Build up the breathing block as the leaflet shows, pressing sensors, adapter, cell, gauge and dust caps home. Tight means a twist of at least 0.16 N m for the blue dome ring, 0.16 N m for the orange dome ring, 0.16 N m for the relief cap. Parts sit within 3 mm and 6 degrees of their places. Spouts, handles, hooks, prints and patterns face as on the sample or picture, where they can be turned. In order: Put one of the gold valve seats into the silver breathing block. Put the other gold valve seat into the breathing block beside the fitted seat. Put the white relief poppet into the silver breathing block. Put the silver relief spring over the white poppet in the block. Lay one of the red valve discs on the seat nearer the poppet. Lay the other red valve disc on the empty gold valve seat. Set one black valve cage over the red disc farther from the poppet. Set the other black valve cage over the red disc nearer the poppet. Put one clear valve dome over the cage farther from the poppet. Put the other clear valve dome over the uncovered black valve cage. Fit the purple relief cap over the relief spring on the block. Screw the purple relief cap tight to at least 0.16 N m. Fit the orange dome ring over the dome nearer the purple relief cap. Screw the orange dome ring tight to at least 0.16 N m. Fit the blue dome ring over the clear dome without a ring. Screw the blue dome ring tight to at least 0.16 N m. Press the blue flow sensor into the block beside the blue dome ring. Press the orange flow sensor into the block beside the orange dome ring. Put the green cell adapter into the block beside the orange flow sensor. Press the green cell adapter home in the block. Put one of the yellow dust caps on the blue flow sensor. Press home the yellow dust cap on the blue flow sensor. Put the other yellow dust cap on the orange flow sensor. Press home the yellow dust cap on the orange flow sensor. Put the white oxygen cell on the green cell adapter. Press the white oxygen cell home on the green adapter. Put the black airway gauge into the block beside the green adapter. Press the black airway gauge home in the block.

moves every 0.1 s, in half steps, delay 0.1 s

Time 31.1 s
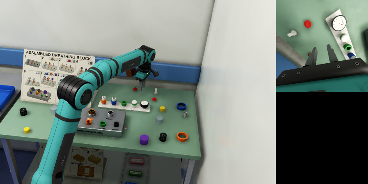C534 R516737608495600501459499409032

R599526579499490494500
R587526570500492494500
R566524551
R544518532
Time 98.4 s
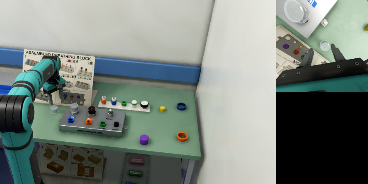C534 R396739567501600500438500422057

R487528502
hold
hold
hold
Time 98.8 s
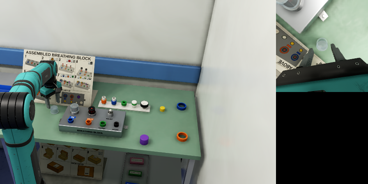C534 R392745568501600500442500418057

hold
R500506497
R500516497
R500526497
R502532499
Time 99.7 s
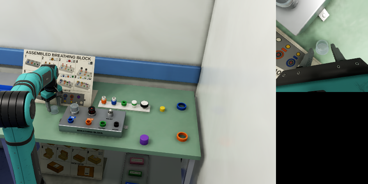C534 R392751568500600500442500418057

R500504497
hold
R500498497500500500480
hold
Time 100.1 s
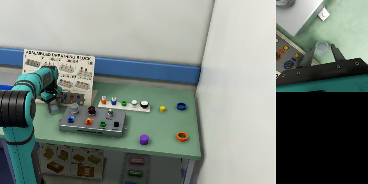C534 R392753568500600500442500418057

hold
R500498500
hold
R500498500500500500495
hold
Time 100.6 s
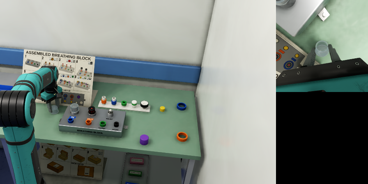C534 R392753568500600500442500418041

hold
R500480497
R502458496
R509422496500498500500
R521394492
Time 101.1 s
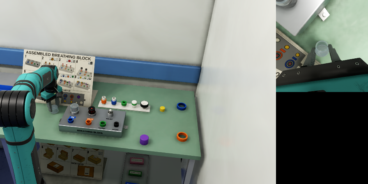C534 R392751568500600500442500418041

R544378489500494500500
R568380479500490500500
R597398472500486500500
R618422468500484500500
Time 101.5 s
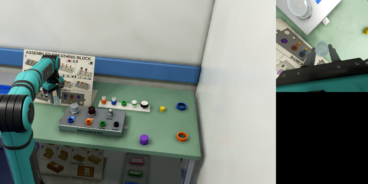C534 R397734567500600500445500417041

R634450465499482498500
R642472461499482498500
R646494461499480498500
R647508460499480498500
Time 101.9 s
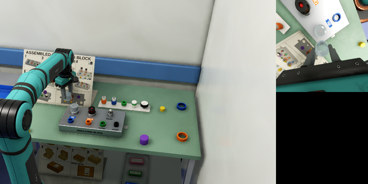C534 R417724562500600500453500412041

R636520463499482498500
R622526468499484498500
R593528473499488498500
R563524481
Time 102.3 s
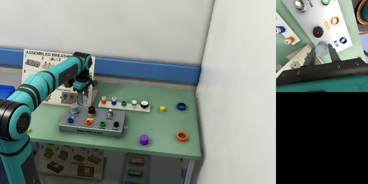C534 R439726556499600500462500407041

R534516489
hold
R506502498502498499500
R501498497
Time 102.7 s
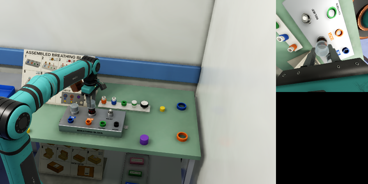C534 R447729554500600499465499406041

hold
hold
R499504498
R499512496
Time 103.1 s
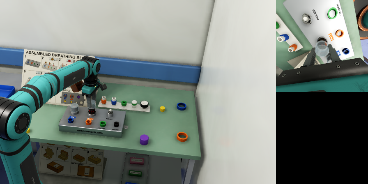C534 R448729554500600500466500406041

R499520496
R499524496
R499526498
R499526498
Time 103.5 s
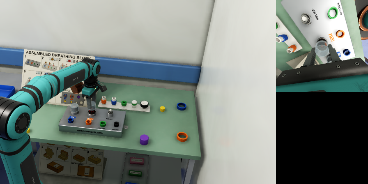C534 R448732554500600500466500406041

R499526498
R499524498
R499518498
R499512498
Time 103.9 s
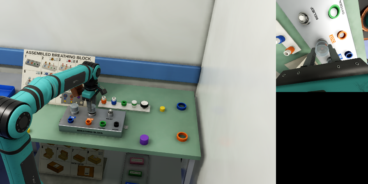C534 R448737554500600500466500406041

R499506498
hold
hold
R497498499500500500513
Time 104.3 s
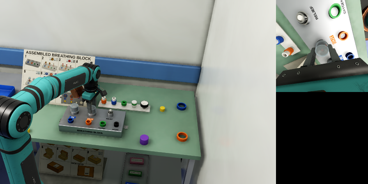C534 R448738554500600500466500406041

hold
hold
R499498498
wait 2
R499480498
R499462498
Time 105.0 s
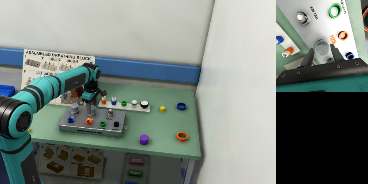C534 R448738554500600500466500406054

R501440496
R508432493
R535446479500496500500
R565470463500492500505
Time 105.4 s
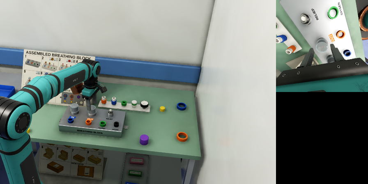C534 R448731554500600500466500406054

R597494446500490500500
R617508434500488500500
R628514429499488498500
R632518427499486498500
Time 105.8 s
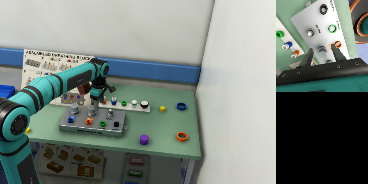C534 R461729547499600500470500405059

R633522428499486498500
R633524426499486498500
R632526426500486498500
R633528426500486498500
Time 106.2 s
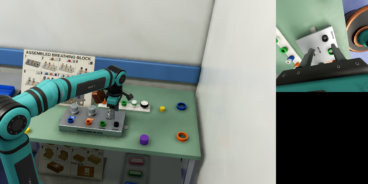C534 R482732536499600501478500403059

R632532427500486498500
R631534428498486498500
R621538433498486498500
R606540440498488498500
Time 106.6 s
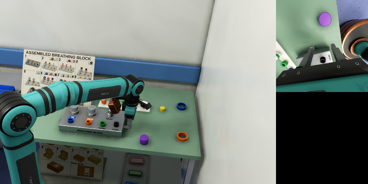C534 R503737525499600501485501401059

R579538454500492498500
R551534468
R524522484500498498500
hold
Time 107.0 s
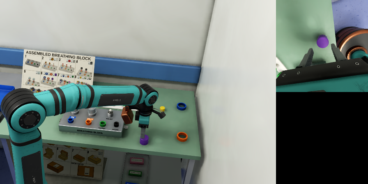C534 R517743517499600500491500400059

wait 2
R500498498
hold
R500502498
R500512498
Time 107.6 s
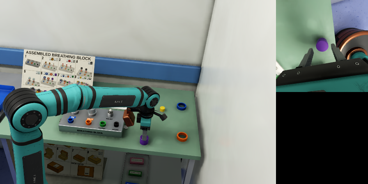C534 R519745516500600500491500400059

R498522498
R498530498
R498532498
R498532496
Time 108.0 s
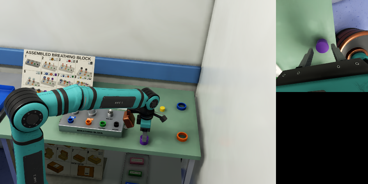C534 R519748516500600500491500400059

R500524498
R500516498
hold
hold
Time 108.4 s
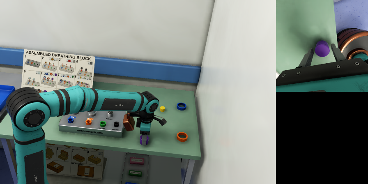C534 R519753516500600500491500400059

hold
R498498498500500500479
hold
hold
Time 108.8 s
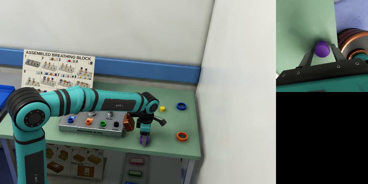C534 R519753516500600500491500400052

hold
hold
R500498498500500500493
R500498498500500500504
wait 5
R498498498
R498498496
hold
hold
R496484498502498500500
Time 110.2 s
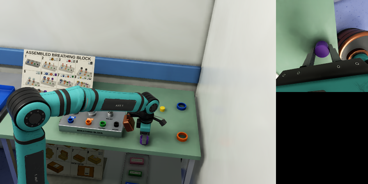C534 R519753516500600500491500400043

R490468503502496500500
R474442518502488500500
R453426534500478500500
R431420553500468500500
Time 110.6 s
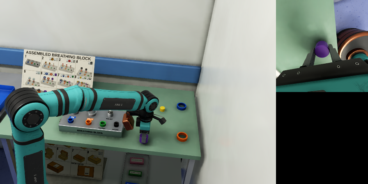C534 R517750517500600500493500400043

R416424563500460500500
R405432573500454500500
R401440578500452500500
R397450579500450500500
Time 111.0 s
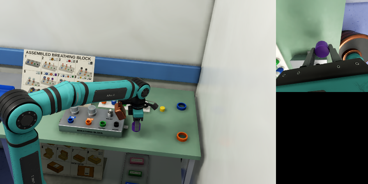C534 R506738526500600500513500401043

R394458581502450502500
R393462581502448501500
R393470581502448501500
R400480575502452501500
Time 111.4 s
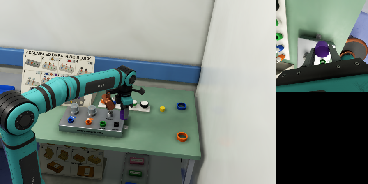C534 R489731539501600500539500408043

R411492567501458503500
R435502549501468503500
R457510531500480500500
R478508516500490500500
